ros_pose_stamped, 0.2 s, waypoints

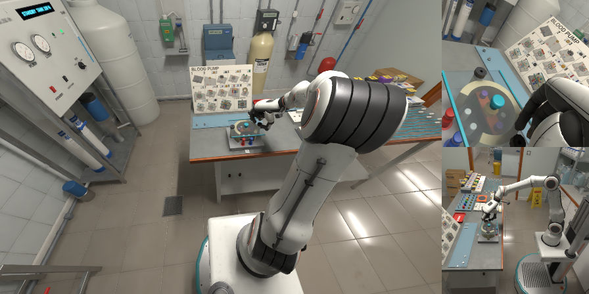R 616 -133 105, 5 3 -100, 81 58 6, 16, tips 24 39 155, 24 92 156, 9 62 105, -14 57 94, -30 55 85. Base. Camera 17 146 671, 63 -7 -77, -11 -99 0
pose: {position: {x: 0.6161, y: -0.1334, z: 0.1053}, orientation: {x: 0.459, y: 0.888, z: 0.027, w: 0.014}}
gripper: {position: 0.0160}
thumb: {thumb_x: 0.0235, thumb_y: 0.0395, thumb_z: 0.1551}
index: {index_x: 0.0244, index_y: 0.0918, index_z: 0.1563}
middle: {middle_x: 0.0088, middle_y: 0.0618, middle_z: 0.1049}
ring: {ring_x: -0.0139, ring_y: 0.0568, ring_z: 0.0936}
little: {little_x: -0.0305, little_y: 0.0550, little_z: 0.0849}
base: {forward: 0.0000, left: 0.0000, turn_left: 0.000}

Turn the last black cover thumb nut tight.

pose: {position: {x: 0.6011, y: -0.1251, z: 0.1054}, orientation: {x: 0.463, y: 0.886, z: 0.023, w: 0.016}}
gripper: {position: 0.0139}
thumb: {thumb_x: 0.0250, thumb_y: 0.0414, thumb_z: 0.1541}
index: {index_x: 0.0244, index_y: 0.0918, index_z: 0.1572}
middle: {middle_x: 0.0087, middle_y: 0.0620, middle_z: 0.1052}
little: {little_x: -0.0300, little_y: 0.0555, little_z: 0.0844}
base: {forward: 0.0002, left: 0.0004, turn_left: 0.001}
